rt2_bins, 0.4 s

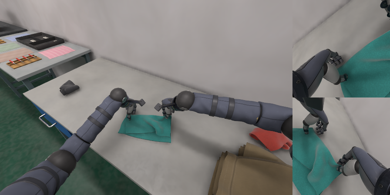R 573 -105 868, -1 0 -100, 96 27 -1, 2, tips 15 36 125, 20 53 126, 4 52 127, -12 47 121, -27 49 110. L 617 85 819, -13 3 -99, -96 25 13, 43, tips 15 -18 124, 21 -76 125, 4 -76 125, -13 -76 122, -27 -79 109. Base. Head 0 42. Camera 134 0 1388, 74 0 -67, 0 -100 0

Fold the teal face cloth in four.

0 128 128 128 128 128 128 255 128 128 128 128 128 128 128 128 128 128 128 128 128 128 128 123 129 128 128 128 128 180 128 125 128 128 133 128 128 133 128 128 134 128 128 134 128 128 128 128 128 128
